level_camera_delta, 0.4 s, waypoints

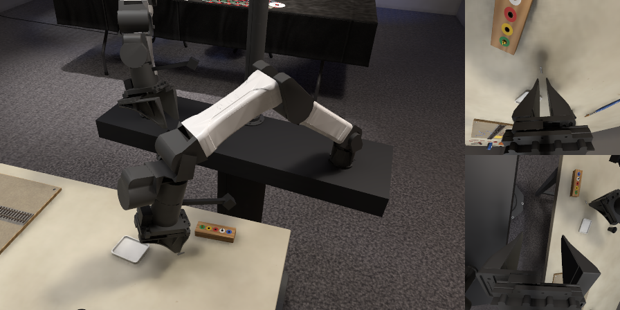R -139 497 788, 20 93 -30, -24 -25 -94, 75. L -98 646 515, -23 97 -10, 39 0 -92, 14. Camera 679, 2 61 79, 100 -3 0

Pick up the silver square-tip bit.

R500500500 L502520502501495498500
